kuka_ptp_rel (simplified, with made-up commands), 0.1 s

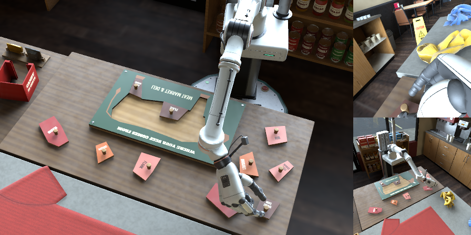R joints 8 72 47 -94 -50 157, 921 101 49, 2 75 -66, 100 -5 -2, 21, tips 22 37 177, 22 98 178, 9 61 105, -14 57 94, -30 55 85. Torso joints 517. Base. Camera 1728 -87 1487, -62 -9 -78, -15 99 1

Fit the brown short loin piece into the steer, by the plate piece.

PTP_REL {A1 -0.22, A2 0.27, A3 0.07, A4 0.33, A5 0.33, A6 -0.51}
GRIP(16.3)
SET_thumb({thumb_x 0.0, thumb_y 1.7, thumb_z 0.0})
SET_index({index_x 0.1, index_y -2.0, index_z 0.0})
